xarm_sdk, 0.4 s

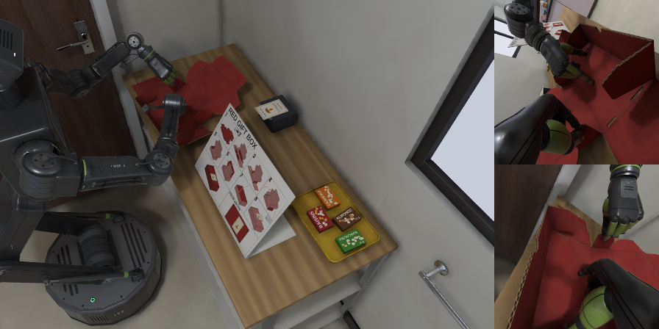R 490 146 13, 2 0 -100, 27 96 1, 69, tips 14 -11 123, 17 102 125, 6 44 73, -10 41 65, -21 39 59. L 541 311 66, 49 7 -87, -14 99 0, 0, tips 14 -42 124, 16 -54 125, 7 -45 63, -10 -42 56, -22 -41 51. Base. Camera 233 -984 1188, 29 54 -79, 90 -44 3
right.set_servo_cartesian([489.8, 146.4, 13.5, 179.5, 1.2, 164.3])
right.set_gripper_position(608)
right.move_thumb(13.8, -10.8, 123.3)
right.move_index(16.6, 102.0, 125.1)
right.move_middle(6.2, 43.6, 73.3)
right.move_ring(-9.7, 40.6, 65.2)
right.move_little(-21.0, 38.8, 59.1)
left.set_servo_cartesian([540.9, 310.9, 66.2, -180.0, 29.6, -172.0])
left.set_gripper_position(0)
left.move_thumb(14.3, -42.5, 123.6)
left.move_index(16.3, -54.0, 124.9)
left.move_middle(6.5, -45.3, 63.3)
left.move_ring(-9.7, -42.0, 56.1)
left.move_little(-21.8, -41.1, 50.9)
base.move(0.0, 0.0, 0.0)

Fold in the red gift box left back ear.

right.set_servo_cartesian([490.8, 143.0, 1.9, 180.7, 1.3, 163.7])
right.set_gripper_position(572)
right.move_thumb(14.6, -7.6, 124.8)
right.move_index(15.1, 100.8, 125.8)
right.move_middle(6.2, 43.6, 73.4)
right.move_ring(-9.8, 40.7, 65.4)
right.move_little(-20.6, 38.7, 59.1)
left.set_servo_cartesian([520.4, 309.0, 53.3, -180.4, 36.3, -172.5])
left.move_thumb(19.4, -68.5, 110.6)
left.move_index(22.2, -27.5, 110.7)
left.move_middle(6.5, -45.2, 63.1)
left.move_ring(-10.2, -42.6, 55.6)
left.move_little(-21.8, -42.1, 50.9)
base.move(-0.1, -0.2, 0.0)
